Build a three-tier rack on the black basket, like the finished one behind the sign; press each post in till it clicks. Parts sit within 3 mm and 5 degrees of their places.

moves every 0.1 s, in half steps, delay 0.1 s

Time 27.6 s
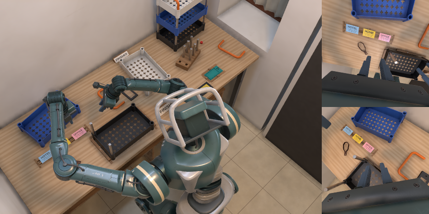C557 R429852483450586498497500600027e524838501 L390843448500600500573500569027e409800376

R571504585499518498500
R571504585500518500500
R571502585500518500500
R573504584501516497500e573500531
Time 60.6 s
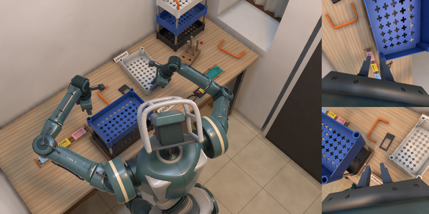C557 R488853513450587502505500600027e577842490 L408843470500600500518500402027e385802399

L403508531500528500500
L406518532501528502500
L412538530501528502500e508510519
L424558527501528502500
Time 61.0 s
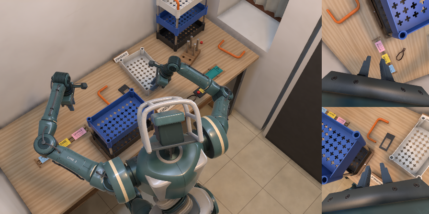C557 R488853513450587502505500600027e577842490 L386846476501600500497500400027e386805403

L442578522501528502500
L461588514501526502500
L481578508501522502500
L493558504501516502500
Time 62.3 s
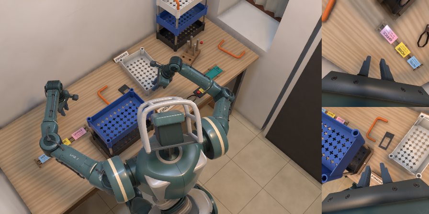C557 R493853512450587504509500600027e581842484 L377869484500600500469500405027e386814411

B492518441
B491521433
B491523429
B491523428
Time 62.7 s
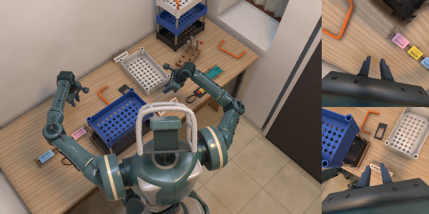C557 R511853506452587514527500596027e593842461 L392869500500600500452500412027e388814428

B491522429
B492520433
B493518442
B494515453
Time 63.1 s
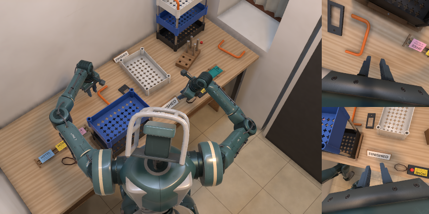C557 R530853496456587523547500588027e601842436 L412868515500600500434500424027e393814444

B495511465
B497506479
hold
hold
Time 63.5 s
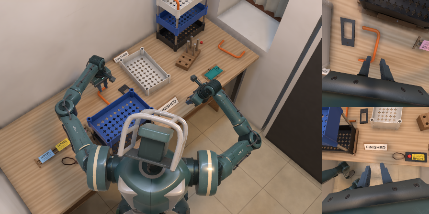C557 R537853491458587527555500584027e602842426 L422868520500600500428500431027e395814450

hold
hold
L498530497500500500503
L494560494500500500505
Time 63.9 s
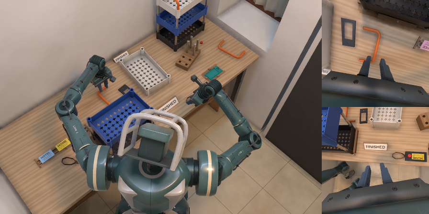C557 R537853491458587527554500584027e602842427 L422869520500600500428500431027e395815450

L495576496
L499570498
L502548499
L500524500
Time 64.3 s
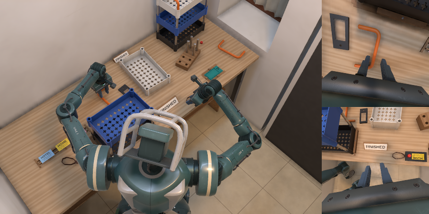C557 R537853491458587527554500584027e602842427 L421884519500600500428500431032e395822449

hold
hold
L500500500
hold
L500504500
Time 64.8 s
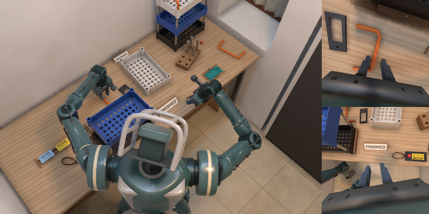C557 R537853491458587527554500584027e602842427 L421886519500600500428500431032e395822449

L499524498
L497544499500498500500
L498554501
L501552502e511520502
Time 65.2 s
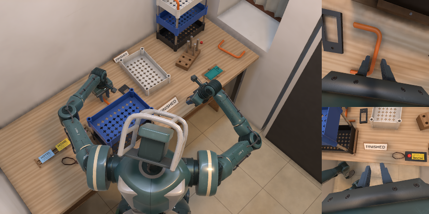C557 R537853491458587527555500584027e602842427 L420894519500600500429500430032e396826449

L501536502e508510502
L500518500
L499508498
L500502500
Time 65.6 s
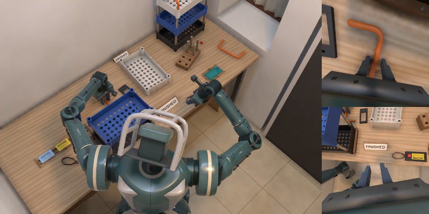C557 R537853491458587527554500584027e602842427 L421899519500600500429500430032e397828450

hold
hold
L500500500499500498468
L500498500
hold
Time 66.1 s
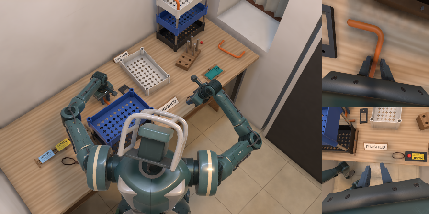C557 R537853491458587527555500584027e602842427 L420899519500600500429500430019e397828450

hold
hold
hold
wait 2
L500476500
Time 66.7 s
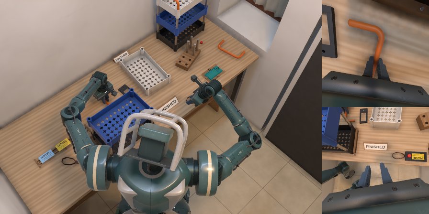C557 R537853491458587527555500584027e602842427 L421899519500600500429500430013e397828450

L500452500
L500430500
L500418500
L500410500
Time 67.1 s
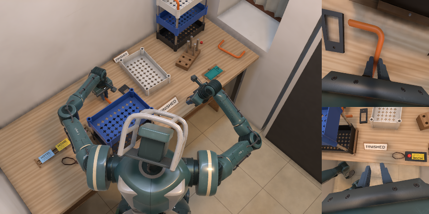C557 R537853491458587527554500584027e602842427 L421887519500600500429500430013e396824449

L499416498e493456500
L500432500
L500452500
L500476500
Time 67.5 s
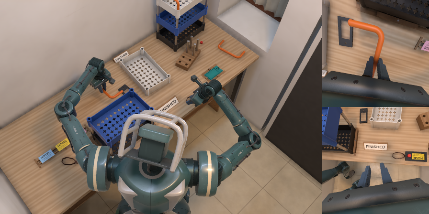C557 R537853491458587527555500584027e602843427 L420870519500600500429500430013e394815449

L500494500
hold
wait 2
B502497505
B504493515
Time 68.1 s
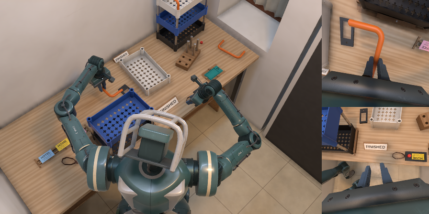C557 R537853491458587527554500584027e602843428 L420869519500600500429500430013e394814449

B507488526
B511483536
B514478545
L501500502 B516474553
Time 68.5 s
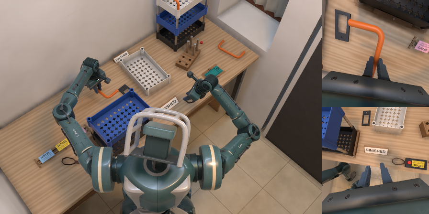C557 R531853499456587522545500589027e602843443 L412869515500600500437500423013e393814442

B519471560
B521469565
B522467570
B523466573
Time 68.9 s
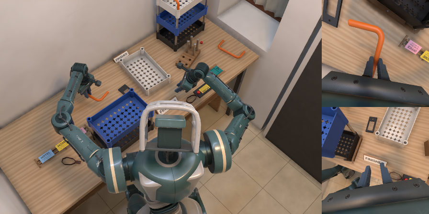C557 R518853513452587513527500596027e599843472 L398869505501600500453500412013e394814431

B523465575
B523465574
B523466572
B522468569
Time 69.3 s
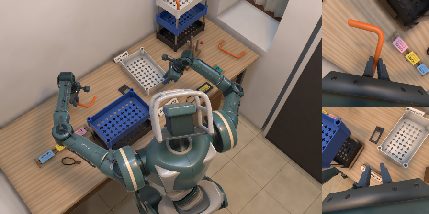C557 R502853524450587504507500600027e591843496 L387869493501600500471500404013e397814420

B521470565
B518473559
B515476551
B513479542
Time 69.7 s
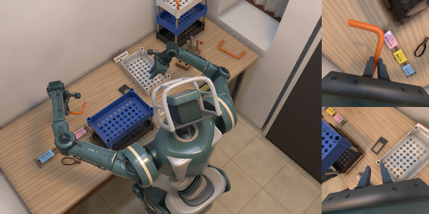C557 R483853532451587493486500599027e574843527 L377869478501600500492500400013e403814407

B510484533
B507489523
B504494513
hold
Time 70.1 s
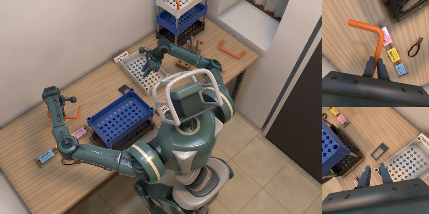C557 R476853535451587489479500598027e567843536 L374869472501600500499500400013e405814404

hold
hold
hold
hold
R518500524500504500500
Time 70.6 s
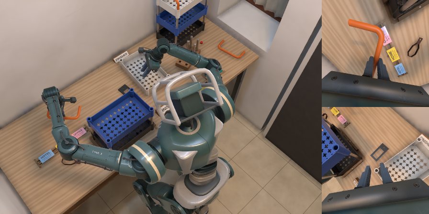C557 R476853534451587489479500598027e567843536 L374869472501600500499500400013e405814404

R539502548500510500500
R555502569500514500500
R565502579500516500500
R568504584500516500500
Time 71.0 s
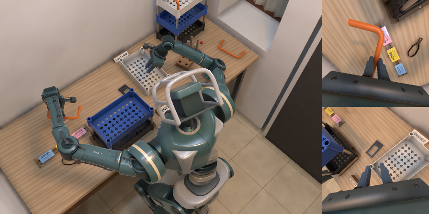C557 R485853546451587493487500599027e578841535 L374869472501600500499500400013e405814404

R569504586500516500500
R569502586500516500500
R568502584500516500500
R568504584500516500500
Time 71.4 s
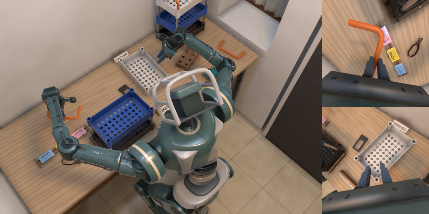C557 R501853564450586499499500600027e589838534 L374869472501600500499500400013e405814404

R568504584500516500500
R569504586502518499500
R569502586502518499500
R568502584500516500500
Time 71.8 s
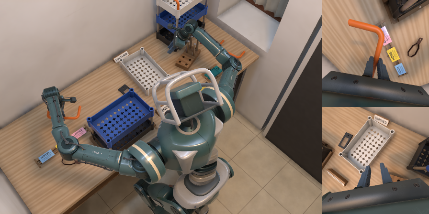C557 R516854583450586506511500599027e594836533 L374869472501600500499500400013e405814404

R568502584500516500497
R568506584502516499497
R566510581501516497500
R553522565499516498500
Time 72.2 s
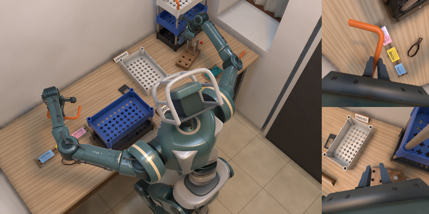C557 R531855602451586512523500597024e592833534 L374869472501600500499500400013e405814404

R537534548502512499500
R518530527502506499500
R506518508
R500506500
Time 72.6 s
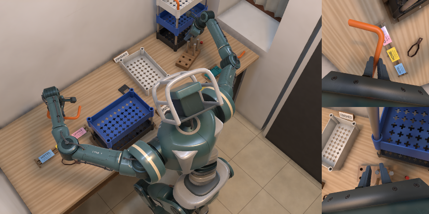C557 R538861610452587515530500595024e590834535 L374869472501600500499500400013e405814404

hold
hold
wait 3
R501500497
hold
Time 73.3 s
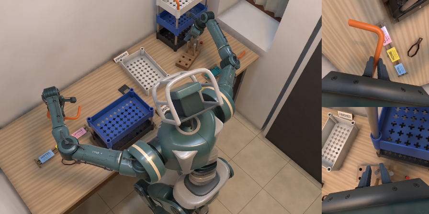C557 R538861610453587515530500595024e590834534 L374869472501600500499500400013e405814404

R500500500
hold
hold
R498522501
R498544501
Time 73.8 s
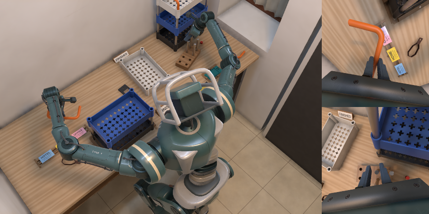C557 R538862610452587515530500595024e590834534 L374869472501600500499500400013e405814404

R498558501
R500558500
R499552498
R499542498e506510494
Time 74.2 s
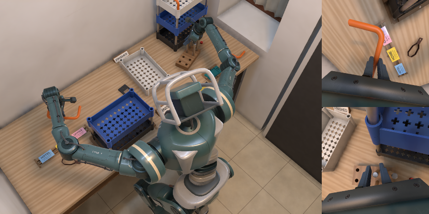C557 R538874610453587515530500595024e591839533 L374869472501600500499500400013e405814404

R500524500
hold
R500500500
R500500500500500500476
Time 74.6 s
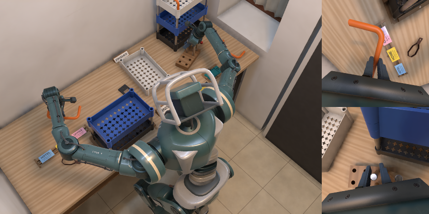C557 R538878610453587515530500595024e591839533 L374869472501600500499500400013e405814404

hold
hold
hold
hold
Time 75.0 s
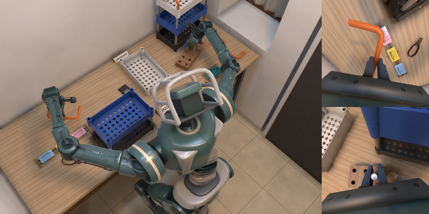C557 R538878610453587515530500595013e591839533 L374869472501600500499500400013e405814404

hold
R500470500
R499438498
R496412493500494500500
R493402486500488500500
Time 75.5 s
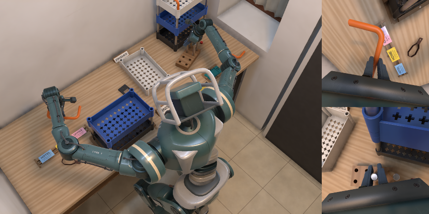C557 R538869610452587515530500596013e591835534 L374869472501600500499500400013e405814404

R483402468500486500500
R472410451500486500500
R461428435500486500500
R455446422500486500500
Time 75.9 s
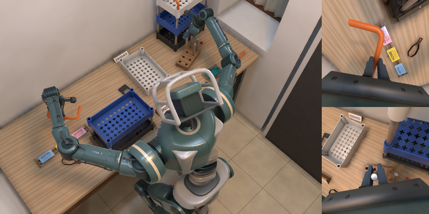C557 R533849601451587510520500598013e592831535 L374869472501600500499500400013e405814404

R452464414498486501500e521500491
R448476407498486501500e519500492
R447482406498486501500
R447482406498484501500
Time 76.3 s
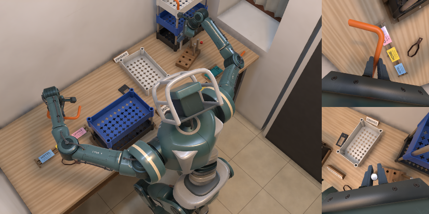C557 R522841582451587505509499600013e595831533 L374869472501600500499500400013e405814404

R447482406498484501500
R446484404498486501500
R447482406498486501500
R447482406500486500500
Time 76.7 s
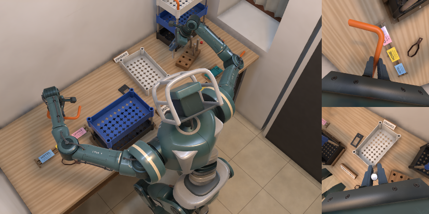C557 R510837562450587500499500600013e592832534 L374869472501600500499500400013e405814404

R445482407500486500500
R445480407498484501500
R448480407498484501500
R448482407500486500500
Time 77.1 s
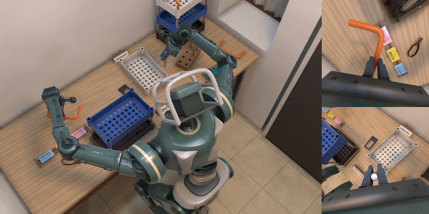C557 R499833541451587494487500599013e581834537 L374869472500600500499500400013e405814404

R448482407500486500500e438490512
R447480406500486500500e441474513
R447480406498486501500e436474509
R448482407498486501500
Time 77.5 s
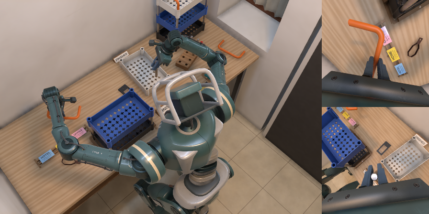C557 R487829521452587489477500597013e567829539 L374869472500600500499500400013e405814404

R448482407500486500500
R450482406501486502500
R448480405499484503500
R448480407498484501500e423456486
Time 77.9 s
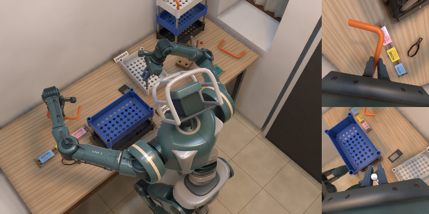C557 R476825500453587484467499594013e548826538 L374869472501600500499500400013e405814404

R448482407500486500500e430450484
R448482407500486500500
R448482407498486501500
R448480407498486501500
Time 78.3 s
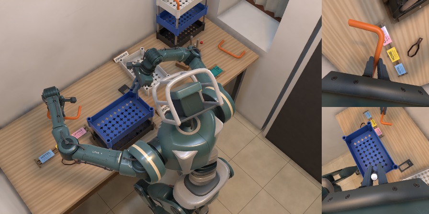C557 R464821480455587479457500590013e530816532 L374869472500600500499500400013e405814404

R450482406500486500500
R448482407501486502500
R448482407499486503500
R450480406498486501500
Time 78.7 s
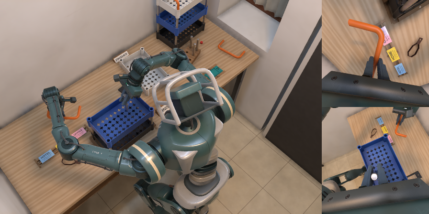C557 R453817459458587474447500585013e514810520 L374869472501600500499500400013e405814404

R450482406500486500500
R449486409500486500500
R452502414499488503500
R457522425499488503500
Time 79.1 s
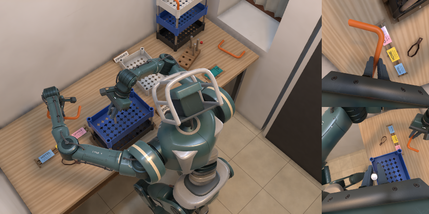C557 R441814439461587469439500579013e501805505 L374869472501600500499500400013e405814404

R472542447500488500500
R487556473500490500500
R496544491
R499522498
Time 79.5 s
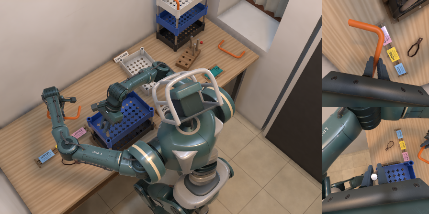C557 R436824429463587467433500574013e498810500 L374869472501600500499500400013e405814404

hold
hold
hold
hold
R497512499
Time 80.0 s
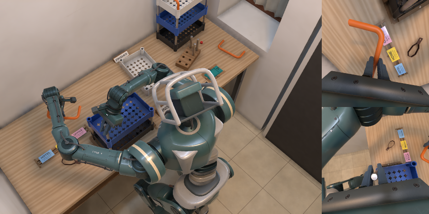C557 R436825429463587467433500574013e498810500 L374869472501600500499500400013e405814404

R495526496
R496532498
R499530498
R500530500
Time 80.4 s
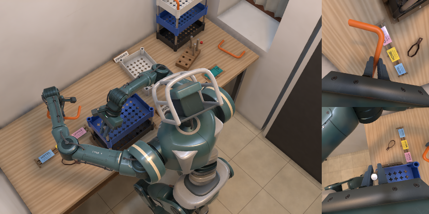C557 R435831429463587467433500574013e498814501 L374869472501600500499500400013e405814404

R500532500
R498534501
R500534500
R499532498
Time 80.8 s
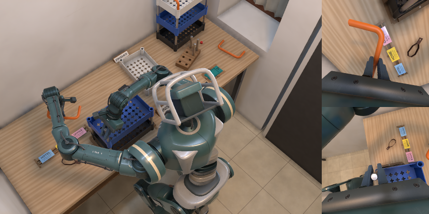C557 R435835428462586466433500574013e498816501 L374869472500600500499500400013e405814404

R497524499
hold
hold
R498510501
R498504501499500498514
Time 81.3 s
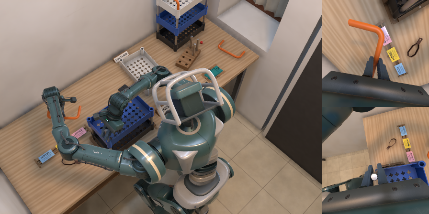C557 R435837428462586466433500574013e498817502 L374869472500600500499500400013e405814404

R498502501
R499500498500498500500
hold
R500494500
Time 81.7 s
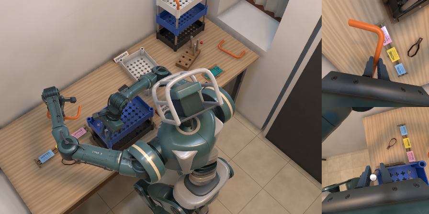C557 R435837428463587466432500574027e498818501 L374869472501600500499500400013e405814404

R500468500
R500440500500502500500e497458492
R502426503e496448491
R507426514500504500500
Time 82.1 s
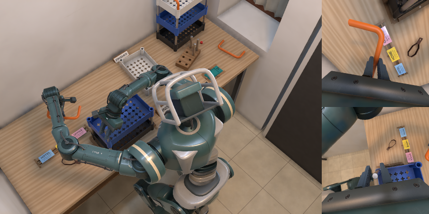C557 R435828429463587466433500574027e498810500 L374869472501600500499500400013e405814404

R525450541500508500500
R541480569500512500500
R551500584500514500500
R557514589500516500500
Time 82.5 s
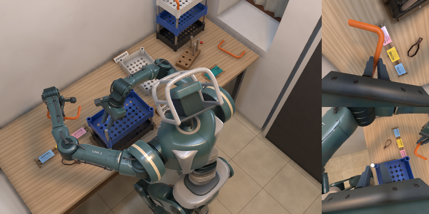C557 R442819439461586469438500578027e504809510 L374869472501600500499500400013e405814404

R558520591500516500500
R558522594499514498500
R557522592499514498500
R558520591502516499500
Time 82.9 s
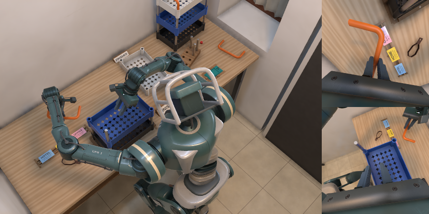C557 R453823457457586473446500584027e515814522 L374869472501600500499500400013e405814404

R559520593502516499500
R557520592499516498500
R557522592499514498500
R558522591502514499500
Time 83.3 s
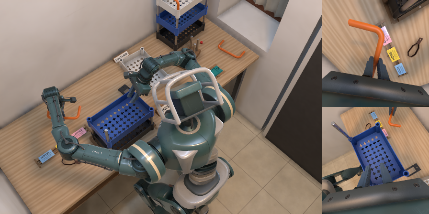C557 R467828479454586478458501591027e539823536 L374869472501600500499500400013e405814404

R558520591502516499500
R558520591500516500500
R557520592500516500500
R558520594501514497500
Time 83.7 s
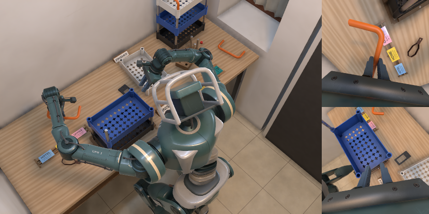C557 R480832499452586484469500595027e562828540 L374869472501600500499500400013e405814404

R558520591501514497500
R558522591500516500500
R557522592500516500500
R557520592500516500500
